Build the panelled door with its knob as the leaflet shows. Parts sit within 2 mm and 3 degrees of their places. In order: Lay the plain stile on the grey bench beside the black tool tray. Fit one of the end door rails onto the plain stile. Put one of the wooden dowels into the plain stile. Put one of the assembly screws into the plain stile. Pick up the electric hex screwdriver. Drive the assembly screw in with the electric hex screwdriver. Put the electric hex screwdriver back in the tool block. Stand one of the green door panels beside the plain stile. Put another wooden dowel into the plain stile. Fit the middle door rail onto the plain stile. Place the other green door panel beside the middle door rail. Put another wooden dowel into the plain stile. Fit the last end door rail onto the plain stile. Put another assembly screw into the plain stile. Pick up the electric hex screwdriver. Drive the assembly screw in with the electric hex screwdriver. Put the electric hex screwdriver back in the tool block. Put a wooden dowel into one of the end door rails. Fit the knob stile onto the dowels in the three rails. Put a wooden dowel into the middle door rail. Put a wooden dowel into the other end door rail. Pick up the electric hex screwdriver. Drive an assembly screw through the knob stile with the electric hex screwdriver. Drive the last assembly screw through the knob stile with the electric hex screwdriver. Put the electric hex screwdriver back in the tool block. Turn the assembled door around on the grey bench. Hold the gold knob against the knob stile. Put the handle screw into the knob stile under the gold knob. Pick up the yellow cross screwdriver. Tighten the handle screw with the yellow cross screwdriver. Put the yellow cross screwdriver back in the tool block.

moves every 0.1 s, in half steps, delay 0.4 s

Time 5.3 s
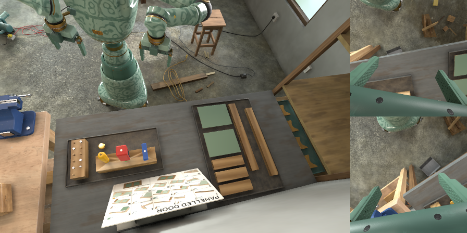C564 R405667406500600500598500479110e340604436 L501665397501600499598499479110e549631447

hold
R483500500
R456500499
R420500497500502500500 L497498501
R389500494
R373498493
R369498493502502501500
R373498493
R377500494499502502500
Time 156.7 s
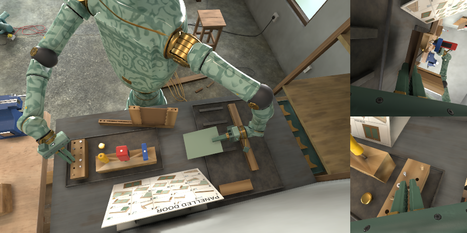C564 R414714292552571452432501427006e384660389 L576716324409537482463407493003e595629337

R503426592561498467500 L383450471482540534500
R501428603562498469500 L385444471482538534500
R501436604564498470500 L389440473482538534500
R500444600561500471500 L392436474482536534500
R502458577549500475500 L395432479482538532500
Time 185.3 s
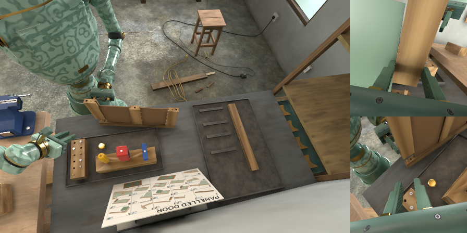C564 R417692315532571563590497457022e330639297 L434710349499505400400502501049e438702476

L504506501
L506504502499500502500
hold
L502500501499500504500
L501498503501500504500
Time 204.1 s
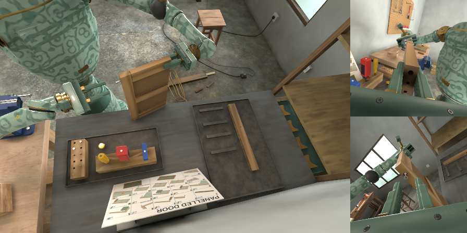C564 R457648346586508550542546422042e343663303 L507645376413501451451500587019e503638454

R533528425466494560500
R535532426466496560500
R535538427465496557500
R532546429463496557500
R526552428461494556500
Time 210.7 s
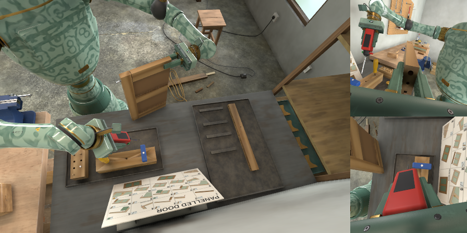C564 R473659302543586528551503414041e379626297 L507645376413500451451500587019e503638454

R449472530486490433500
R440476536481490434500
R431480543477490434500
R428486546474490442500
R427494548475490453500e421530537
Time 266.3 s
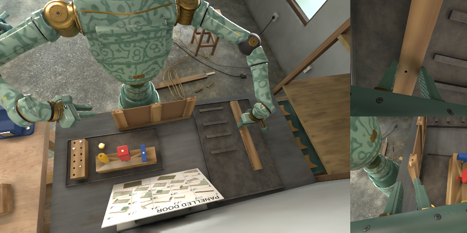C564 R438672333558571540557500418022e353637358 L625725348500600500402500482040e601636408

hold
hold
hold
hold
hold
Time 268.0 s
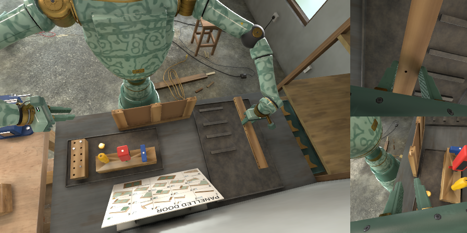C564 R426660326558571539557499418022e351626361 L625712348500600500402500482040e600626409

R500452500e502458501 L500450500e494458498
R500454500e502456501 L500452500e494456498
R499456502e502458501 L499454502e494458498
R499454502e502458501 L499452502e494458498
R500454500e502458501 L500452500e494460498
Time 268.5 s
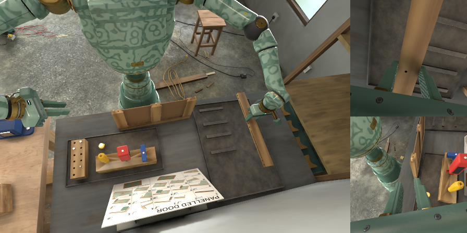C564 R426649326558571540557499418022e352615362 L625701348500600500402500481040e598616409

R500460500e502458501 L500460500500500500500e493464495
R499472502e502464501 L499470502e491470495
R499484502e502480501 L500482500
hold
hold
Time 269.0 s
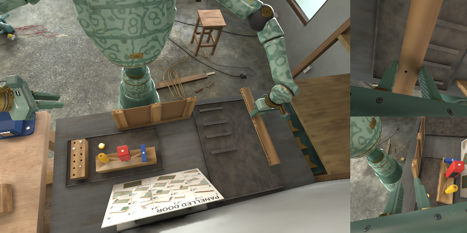C564 R426637325558571540557499418022e352604362 L625688348500600500402500481040e597605409

hold
hold
hold
B499500504
B494498516
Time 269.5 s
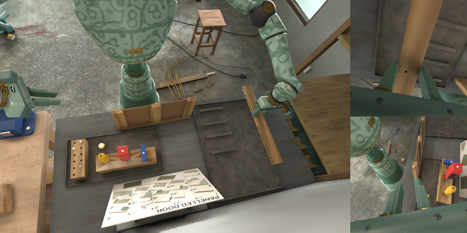C564 R426633325558571540557499418022e353599362 L625685348500600500402500481040e595601408

B488495532
B483493548
R497498508500500500500 B479492560
R499498504 L499496504 B476490568
B476490570
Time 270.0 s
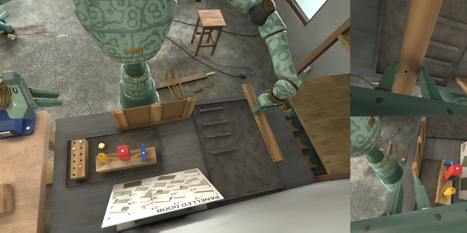C564 R429633325557571541559500420022e353599361 L627685353500600500402500479040e595601411

B477490567
B479491559
B483493547
B489496532
B495498515
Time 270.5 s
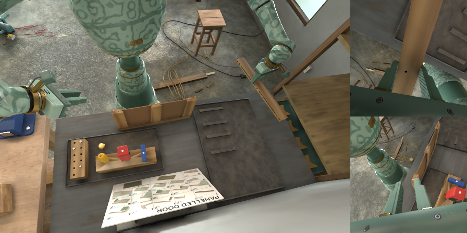C564 R446633329546571553576500435022e364599347 L632685401500600500410500457040e590601448

hold
hold
hold
hold
hold
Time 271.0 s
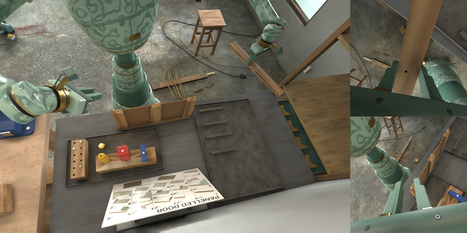C564 R455633332539571559584500445022e373599338 L631685427500600500416500446040e581601472

hold
hold
hold
hold
R517512512509510499500 L491492501494490506500
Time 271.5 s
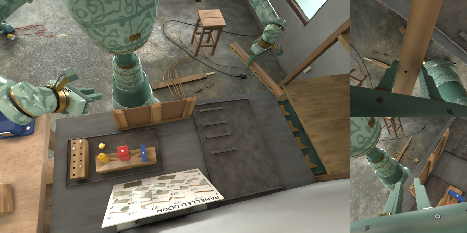C564 R455633332539571559584500445022e373599338 L631685427500600500416500446040e581601471

R539526522518522496478 L481486500486478514500
R556546535528534493500 L471480498481466523500
R563560544534544489500 L463474497477456530500
R553570549539552486500 L459470496475452535500
R536570547540554483500 L458468493473452539500
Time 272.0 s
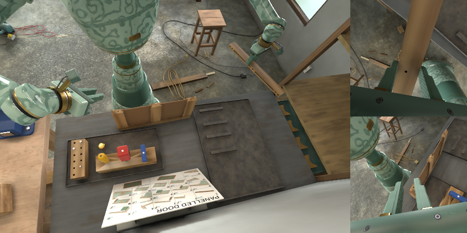C564 R457635333542568560581502441021e373600338 L629684427497600497419496442040e581601472

R516564544542552479500 L457466489474452542500
R498558540543550475500 L458466487477454545500
R475548535545550476500 L460466486479456548500
R456536533545548476500 L460466486481458548500
R437520528546546474500 L459464483482460549500
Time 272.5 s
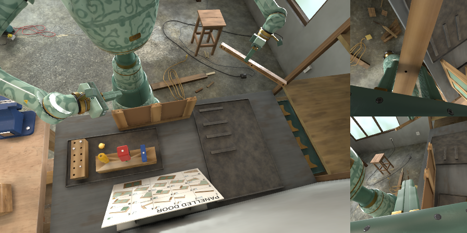C564 R470651344572543554552518417000e369611345 L620678425474592470454461420040e581601483

R422508527546542472500 L460464481484462552500
R413494522544538473500 L461466479485462554500
R415484516538534477500 L461466478486464557500
R435482511528524482500 L459466477488468557500
R457486506517514487500 L458468474488472557500
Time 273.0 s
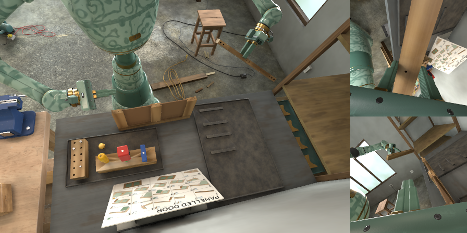C564 R461661353596506527522545413000e354618362 L609669421456568442510440421040e580603492

R482492502509506493500 L459470472489472560500
R496496501 L460470471491474561500
L458470470493476561500
L454472469494478564500
L453476466496480564500
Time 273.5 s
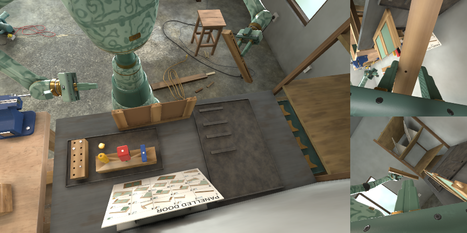C564 R444658356599487504511564424000e343616380 L598661414449535421562452438040e577607499

L451478463496482564500
L450480461496484564500
L447484460498486565500
L443488458500486564500e492520499
L438492454500486564500
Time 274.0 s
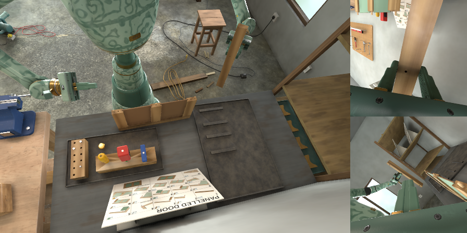C564 R444657356599486504512564424000e343616380 L586654406457503410590496457040e575611504

L433496450502488566500
L427502448504490567500
L420510444506488566500
L413516439507488564500
L406524437508488560500
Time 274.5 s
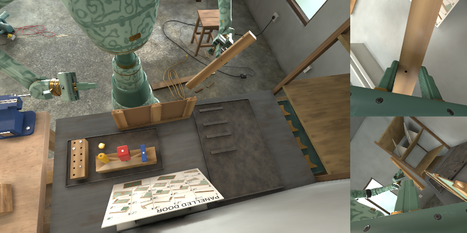C564 R444657356599486504512564424000e343616380 L571651394475481405581549469040e572618504

L401530437509486557500
L399536438512486551500
L400540441512486545500e395588460
L399542443514484539500e384580456
L401546443514484533500
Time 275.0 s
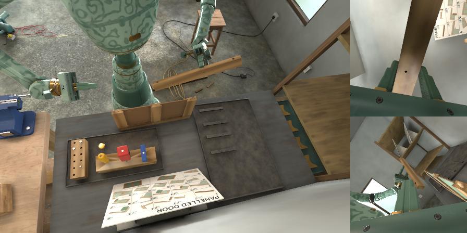C564 R444657356599486504512564424000e343616380 L549655378498479402543588480040e562634499

L408546450512484526500
L419542458510486520500
L442530471508490513500
L466518482506496508500
L486508493
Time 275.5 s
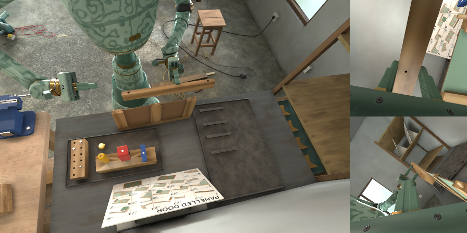C564 R444657356599486504512564424000e343616380 L523666363518493402510599494040e534656488

hold
hold
hold
hold
L502498501499498502500
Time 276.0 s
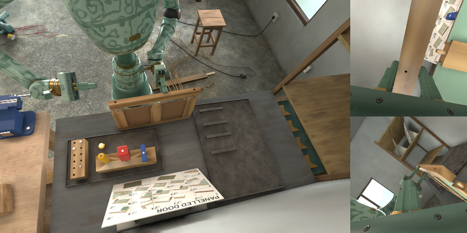C564 R444657356599486504512564424000e343616380 L512672357524500403501600500040e518661480

R501500503
L501500503
hold
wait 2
L498510495501502498500
L496520492
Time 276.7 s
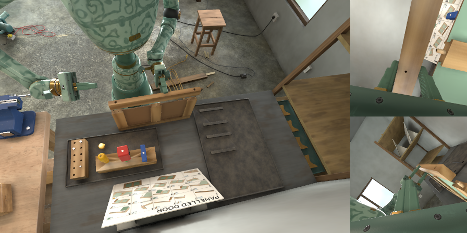C564 R444658356599486504512564424000e343616381 L512672357525500403500600500040e518661480

L498516493
L499506497
hold
hold
L499502502
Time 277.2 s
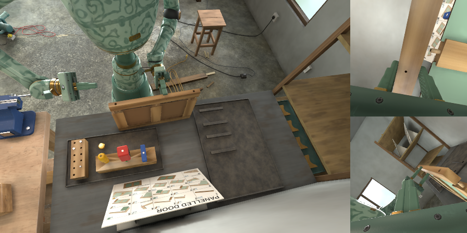C564 R444658356599486504512564424000e343616381 L512675356524500403501600501040e518661479

L500508500500500500500
L500506500
hold
hold
L500500500
L500502500
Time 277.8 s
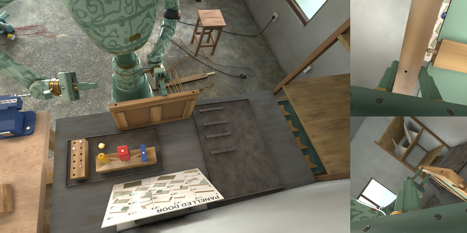C564 R444658356599486504512564424000e343616381 L512676356524500403501600501040e518661478

L500506500499502502500
L500508500499500502500
L500508500
L501510503
L501514503
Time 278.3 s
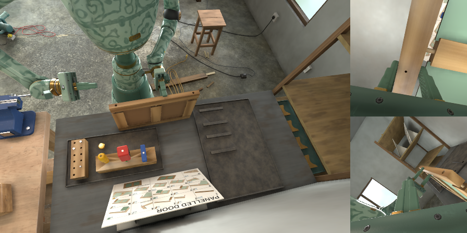C564 R444658356599486504512564424000e343616381 L512677356524500403501600501040e518661478

L502518501
L502522501
L502526501
L502530501
L502534501
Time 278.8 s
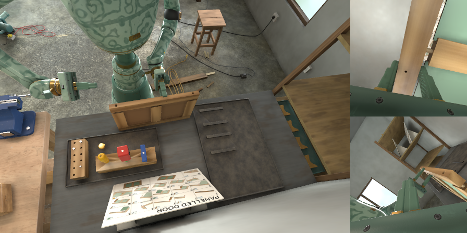C564 R444657356599486504512564424000e343616381 L512678356524499403500600499040e519661477

L501500498502500501500
hold
L501500498504500501500
hold
hold
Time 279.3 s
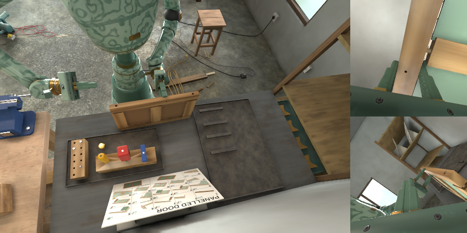C564 R444657357599486504512564424000e343616381 L512679356524497403500600497040e520661476

hold
R504500499499498502500 L500500500504502501500
R522496491492490506500
R546490485483482513500
R573486480470470523500
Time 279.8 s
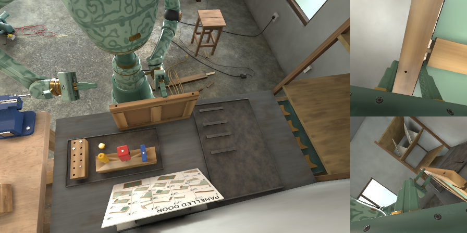C564 R444658356599486504512564424000e343616381 L512679356524498403500600498040e519661477

R590486479461464533500
R592490482452464538500e551482412
R586496486450470539500e554492428
R577508494449478541500e554498439
R570518495449484541500e560498441
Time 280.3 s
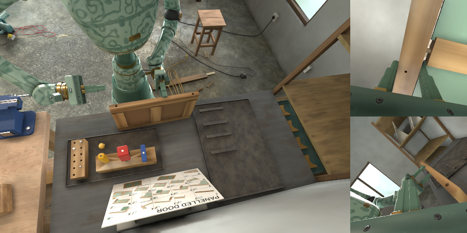C564 R456656353598500521518553417000e347615370 L512679356523499403500600499040e519661477

R563532495452490540500e565504445
R559544496454494539500
R551548495460498535500
R541542493469500527500
R526530492479502516500
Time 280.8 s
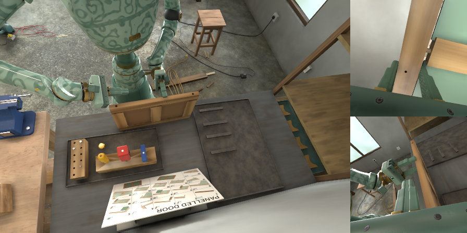C564 R476658350583546532525521405000e362613351 L512679356523499403500600499040e519661477

R510514495
hold
R497500501499500502500
hold
hold
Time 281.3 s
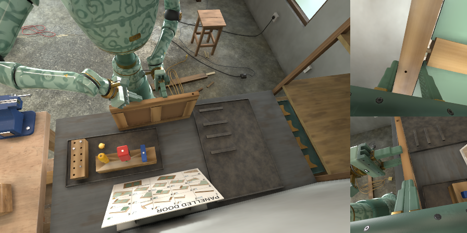C564 R487668349569570517524500403000e377619343 L512679356523499403500600499040e519661477

R501500503
R500506500
R500510500 L499500502504502501500
R499510502
R499510502
R499512502 L499502502
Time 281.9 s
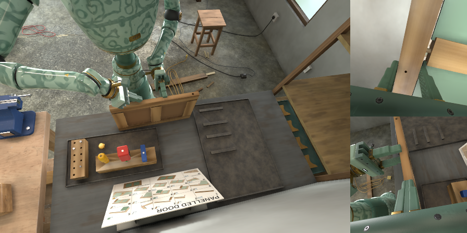C564 R487668349568571517524500403000e378619343 L512679356523499403500600499040e519661477

R499512502 L501504503
R499512502 L501508503
R500510500 L501510503
R500512500 L501514503
R501516498 L500516500
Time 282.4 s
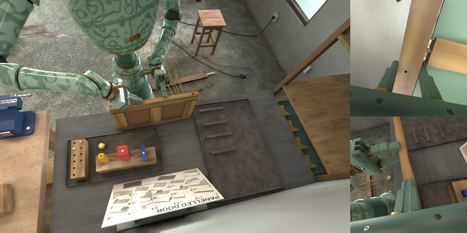C564 R487671349568571517524500403000e378620343 L512679356523500403500600500040e519661477

R501522498 L500520500
R501526498 L503522499
R499528497 L503524499
R497532497 L503526499
R499536497 L503528499
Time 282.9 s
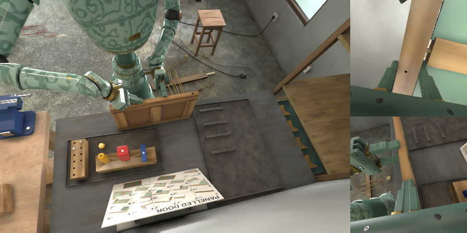C564 R487673349569570517524499403000e378621344 L512679356523499403500600499040e520661477

R499540497 L503528499506500502500
R496542499 L503530499
R503502492500500500500 L502502494500500500500
L501502496504500501500
hold
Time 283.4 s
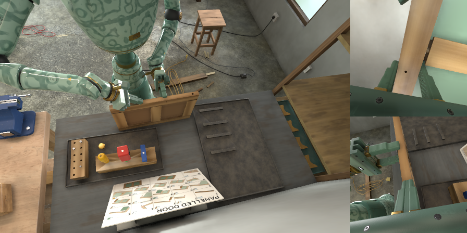C564 R488674349571569516524499403000e379622344 L512680356523498403501600499040e520661476

hold
R499502504
hold
hold
R500494500 L501502503504500501500
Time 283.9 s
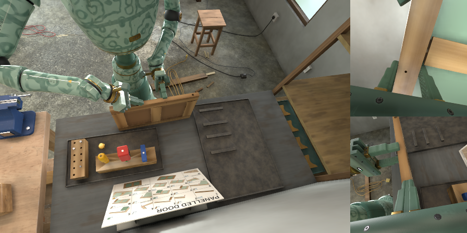C564 R488674348572568517524498403000e378622344 L512680355523500403500600500040e519661477

R499484502
R499480502
hold
hold
hold
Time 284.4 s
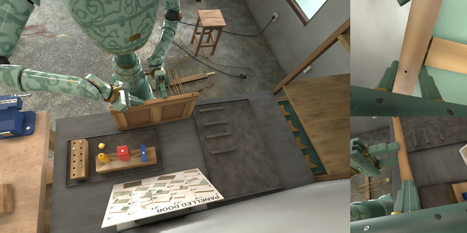C564 R488674348571568516524498403000e379622344 L512680356523500403500600500040e519661477

R501480498
R499462491501498504540
R493460461498494518540
R485468429492490533540
R476484400488492545538
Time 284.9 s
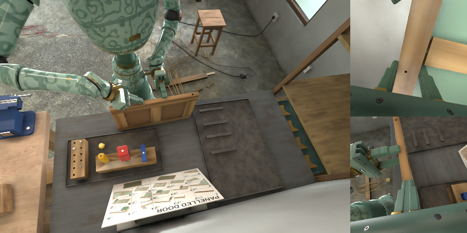C564 R488671348571569516524499403000e378621344 L512680356522500403500600500040e520661477

R471502385486498552500
R465518379484502558500
R464528381481506559500
R463538389482506555500
R466544401485504548500
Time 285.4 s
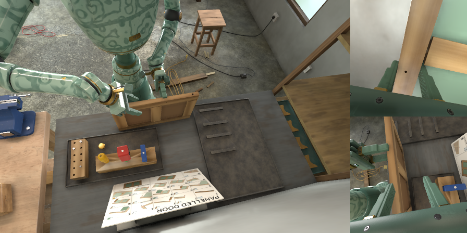C564 R485663335554582516529499404066e384613337 L512680356522500403500600500040e520661477

R473540427490500535500
R480532455494498523500
R490520480
hold
R500502500
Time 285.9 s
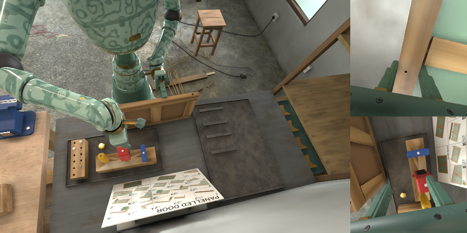C564 R476671305510599503526500403065e404606330 L512680356522500403500600500040e519661477

hold
R498502499
R498514495500494500500
R495530490500490500500
R496546492498490499500
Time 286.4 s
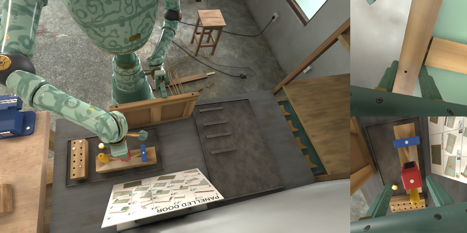C564 R473676299500600501527500404065e410606330 L512680356522500403500600500040e519661477

R499556497
R500560500
R499560502
R501560503500500500500
R499556502
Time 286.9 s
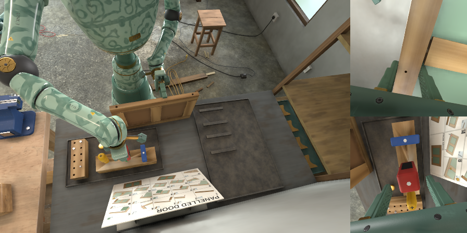C564 R472681297500600500532500405065e411608330 L512680356522500403500600500040e520661477

R499542502
R500526500
R502514501
hold
hold
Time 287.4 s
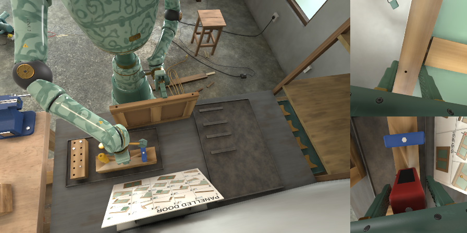C564 R472698297500600500533500406065e416616334 L512680356522500403500600500040e520661477

R499498502500500500460
R499498502500500500460
R500498500500500500460
R503498497498500499490
R503498497498500499490
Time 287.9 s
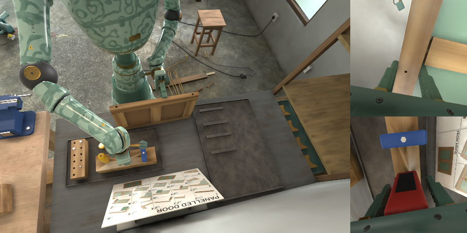C564 R472701297500600500533500406065e418618335 L512680356522500403500600500040e520661477

R503498497498500499490
hold
hold
hold
hold
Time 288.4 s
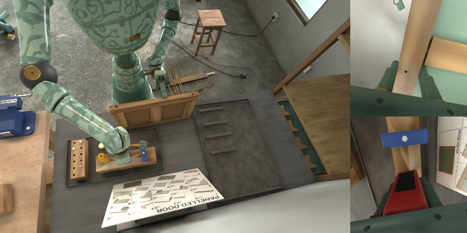C564 R472701297500600501533501405042e418618335 L512680356522500403500600500040e520661477

R503474497
R503450497
R503428497
R501420496
R501414498496498499500
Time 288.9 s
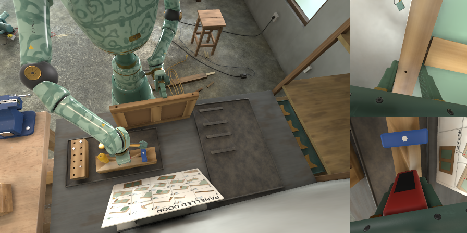C564 R472701297499600501532501405042e418618335 L512680356522500403500600500040e520661477

R494414504
R475410523501502504500
R450406539508502507500
R424416545514496507500
R404436542517488506500
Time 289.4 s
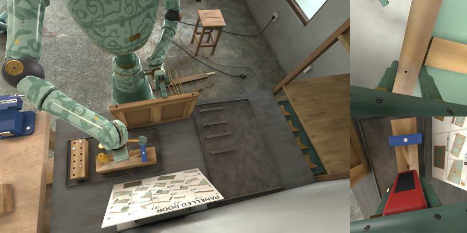C564 R472685297500600500533500406041e412609331 L512680356522500403500600500040e520661477

R389472530515482501500
R381504517510478497500
R378532509504478495500
R382546504498478495500
R387552502493482495500
